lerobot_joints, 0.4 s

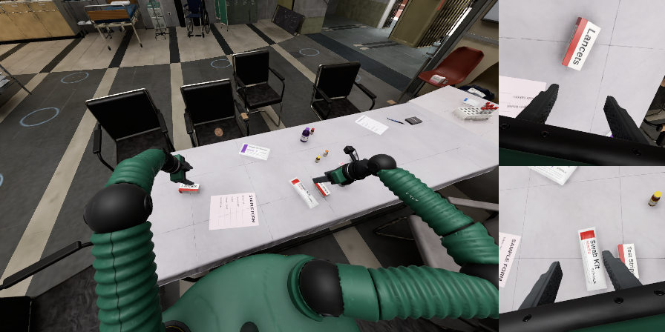R joints 118 74 94 117 116 -57 -13, 391 -483 221, 49 13 -86, 17 -98 -5, 64. L joints -13 44 -12 82 31 40 64, 646 86 172, 29 -22 -93, 94 -15 32, 72. Torso joints 628. Base. Camera 103 -29 848, 58 -21 -79, -34 -94 0
{"right_j1.pos": 117.9, "right_j2.pos": 73.6, "right_j3.pos": 94.2, "right_j4.pos": 116.9, "right_j5.pos": 116.1, "right_j6.pos": -56.8, "right_j7.pos": -13.2, "right_grip.pos": 58, "left_j1.pos": -13.4, "left_j2.pos": 44.2, "left_j3.pos": -11.7, "left_j4.pos": 82.0, "left_j5.pos": 31.0, "left_j6.pos": 39.8, "left_j7.pos": 64.0, "left_grip.pos": 65, "t1.pos": 627.8, "forward.pos": 0.0, "left.pos": 0.0, "turn_left.pos": 0.0}

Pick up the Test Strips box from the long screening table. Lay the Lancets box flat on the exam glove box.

{"right_j1.pos": 110.0, "right_j2.pos": 73.1, "right_j3.pos": 81.7, "right_j4.pos": 105.3, "right_j5.pos": 110.9, "right_j6.pos": -56.6, "right_j7.pos": -15.1, "right_grip.pos": 58, "left_j1.pos": -26.9, "left_j2.pos": 61.8, "left_j3.pos": -25.9, "left_j4.pos": 58.3, "left_j5.pos": 13.5, "left_j6.pos": 54.8, "left_j7.pos": 78.8, "left_grip.pos": 65, "t1.pos": 627.6, "forward.pos": 0.0, "left.pos": 0.0, "turn_left.pos": 0.0}
